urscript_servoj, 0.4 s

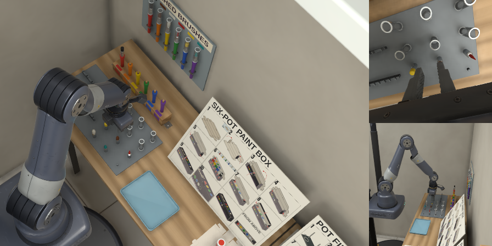R joints -17 33 106 1 41 18, 418 113 90, 0 1 -100, -3 -100 -1, 26. Torso joints 510. Base. Camera 8 -443 1509, 37 27 -89, 74 -66 11
servoj([-0.3017, 0.5794, 1.8423, 0.0092, 0.7129, 0.3224])
rq_move(194)
set_torso([0.510])
set_base([0.000, 0.000, 0.0000])

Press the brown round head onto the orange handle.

servoj([-0.2655, 0.5605, 1.9018, 0.0038, 0.6767, 0.2900])
